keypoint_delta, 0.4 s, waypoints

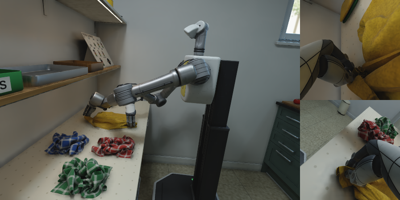R -92 491 1114, 7 100 0, 4 0 -100, 0, tips 19 52 131, 27 63 137, 6 63 134, -11 56 132. L -445 480 1191, -50 87 1, 19 12 -98, 0, tips 17 -43 135, 25 -58 136, 7 -59 137, -11 -52 132. Base. Camera 1313, 2 26 97, 100 -7 0

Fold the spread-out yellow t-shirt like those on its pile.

R500500500498500550502500450t493462502i498522498m500520501r500527500 L500500500t506458477i496524488m499515492r500500500 B500500500
